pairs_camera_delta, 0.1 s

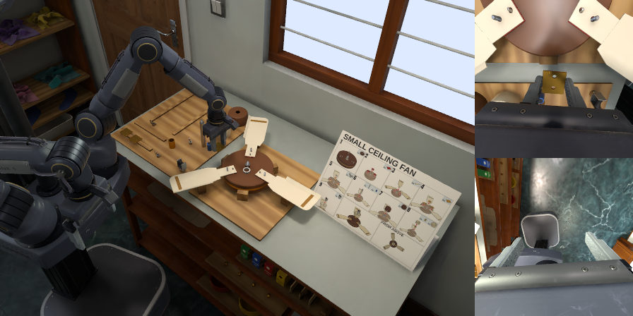R -339 161 992, 1 72 69, -39 64 -66, 110. L -73 -49 1620, 1 72 69, -71 49 -50, 39. Base. Camera 1201, -1 -72 -69

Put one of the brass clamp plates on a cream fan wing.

R: position x=+0 y=+0 z=+0 | L: position x=+29 y=+0 z=-4 rotation rx=+0.1 ry=+12.2 rz=+11.1 grip=-10 | base forward=+0 left=+0 turn_left=+0.0
